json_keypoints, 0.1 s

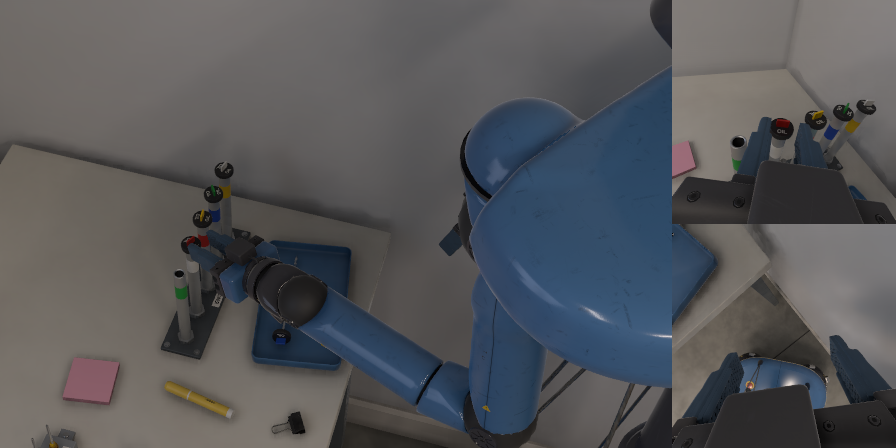R 432 -14 143, 32 12 -94, 36 -93 0, 94. L 509 424 226, 89 34 -31, 36 -93 0, 28. Camera -511 752 1604, 55 -30 -78, -43 -90 5
{"right": {"points": [393.7, -28.6, 255.2, 411.9, 39.4, 142.5, 452.7, -67.1, 142.6]}, "left": {"points": [402.5, 382.8, 262.4, 517.6, 401.6, 225.5, 500.4, 446.2, 225.5]}}

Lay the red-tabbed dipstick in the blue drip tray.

{"right": {"points": [393.8, -28.5, 255.2, 412.0, 39.5, 142.5, 452.8, -67.0, 142.6]}, "left": {"points": [406.2, 384.7, 261.4, 521.3, 403.4, 224.3, 504.1, 448.0, 224.3]}}
